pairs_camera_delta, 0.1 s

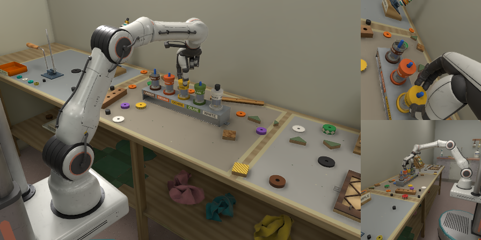R 16 -192 1444, 0 86 51, -15 -50 85, 44, tips 21 33 176, 34 98 178, 9 99 177, -14 62 80, -31 59 72. Base. Camera 1518, 1 -86 -50

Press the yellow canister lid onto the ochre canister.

position x=+0 y=+2 z=+1 rotation rx=-0.1 ry=+0.0 rz=+0.0 grip=-15 thumb thumb_x=+0 thumb_y=+4 thumb_z=-1 index index_x=+0 index_y=-2 index_z=-1 middle middle_x=+0 middle_y=-2 middle_z=+0 ring ring_x=+0 ring_y=+0 ring_z=+0 little little_x=+1 little_y=-1 little_z=+0 | base forward=+0 left=+0 turn_left=+0.0
